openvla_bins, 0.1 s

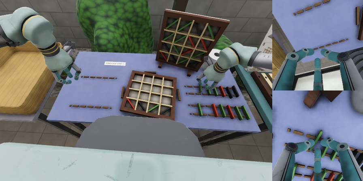R 397 -41 680, 4 42 90, 97 20 -14, 20, tips 0 -18 147, 16 9 146, -16 9 147. L -299 -58 540, 0 54 84, 99 -12 7, 21, tips 0 18 147, 17 -9 147, -16 -9 147. Base. Camera 599, 0 -54 -84

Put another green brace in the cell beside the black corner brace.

128 129 132 130 128 130 37 128 128 128 128 128 128 128 128 128 128 128 128 128 128 128 37 128 128 128 128 128 128 128 128 128 128 128 128
